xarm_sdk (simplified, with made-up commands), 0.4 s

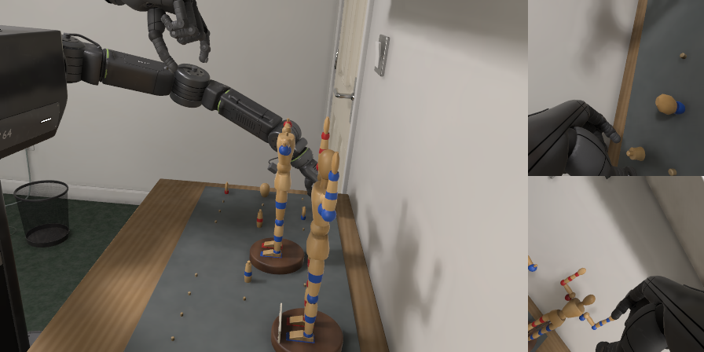R 539 -168 456, 38 -18 -91, 91 25 33, 18, tips 13 18 105, 13 61 105, 5 36 62, -9 34 55, -18 33 50. L 714 347 42, 15 34 -93, -91 40 0, 20, tips 13 -17 104, 13 -62 105, 5 -37 62, -9 -33 55, -18 -33 50. Base. Camera 769 -742 538, -18 91 -38, 97 22 6
right.set_servo_cartesian([538.7, -168.3, 455.9, 160.1, 14.7, 100.0])
right.set_gripper_position(189)
right.move_thumb(12.6, 18.0, 104.7)
right.move_index(12.9, 60.8, 105.4)
right.move_middle(5.4, 36.3, 62.2)
right.move_ring(-8.5, 34.0, 55.3)
right.move_little(-17.9, 32.8, 49.9)
left.set_servo_cartesian([713.6, 347.2, 42.0, 180.0, 22.1, -113.9])
left.set_gripper_position(208)
left.move_thumb(12.7, -17.0, 104.4)
left.move_index(12.8, -61.5, 105.5)
left.move_middle(4.7, -37.0, 62.2)
left.move_ring(-8.7, -33.3, 55.3)
left.move_little(-18.1, -32.6, 50.4)
base.move(0.0, 0.0, 0.0)

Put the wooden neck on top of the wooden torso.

right.set_servo_cartesian([538.8, -168.4, 455.8, 160.1, 14.7, 100.0])
right.set_gripper_position(192)
right.move_thumb(12.8, 18.0, 104.7)
right.move_index(12.8, 60.8, 105.4)
right.move_middle(5.4, 36.3, 62.0)
right.move_little(-17.3, 32.8, 49.3)
left.set_servo_cartesian([713.9, 345.4, 24.7, 180.0, 22.1, -113.9])
left.set_gripper_position(124)
left.move_thumb(12.7, -22.0, 104.4)
left.move_index(12.8, -56.5, 105.5)
left.move_middle(4.6, -37.0, 62.2)
left.move_ring(-8.8, -33.3, 55.2)
left.move_little(-17.9, -32.6, 50.6)
base.move(0.1, 0.0, 0.0)
